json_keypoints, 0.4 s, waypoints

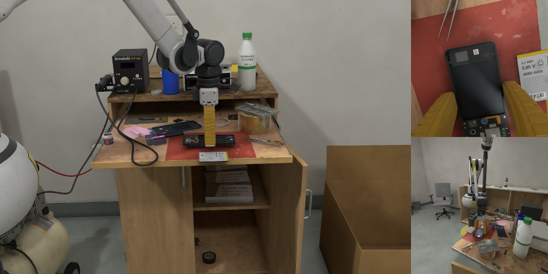R 664 -90 767, 0 0 -100, -71 -70 0, 68. Camera -131 -864 1212, 66 66 -37, 70 -72 -3
{"arm": {"points": [663.6, -90.1, 887.4, 694.9, -59.2, 767.3, 632.3, -121.3, 767.4]}}

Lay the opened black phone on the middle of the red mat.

{"arm": {"points": [663.4, -90.1, 877.5, 693.0, -60.7, 757.4, 633.9, -119.9, 757.5]}}
